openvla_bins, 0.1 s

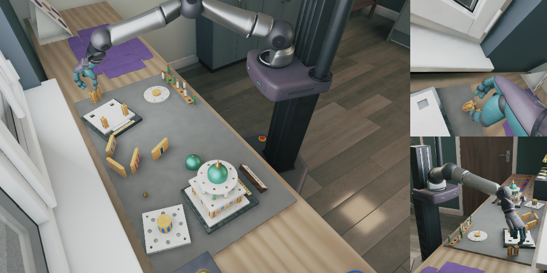R -483 -211 1160, 1 69 72, -98 -13 14, 34, tips 15 22 125, 24 71 126, 6 71 125, -10 40 66, -22 39 59. Base. Camera 798, -1 -69 -73

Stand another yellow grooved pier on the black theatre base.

128 128 129 128 128 129 91 128 128 128 128 128 128 128 128 128 128 128 128 128 128 128 128 128 128
